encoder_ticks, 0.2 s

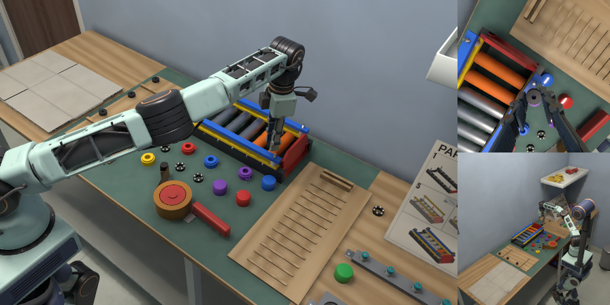R joints 44 71 65 44 -58 88 -144, 644 -274 157, -1 1 -100, -66 -76 0, 27. Torso joints 371. Base. Camera -102 -668 924, 57 42 -70, 61 -79 2
2548,2851,2787,2547,1386,3053,408,27,371,0,0,2048

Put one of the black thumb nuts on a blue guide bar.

2536,2868,2778,2511,1377,3049,356,0,371,0,0,2048
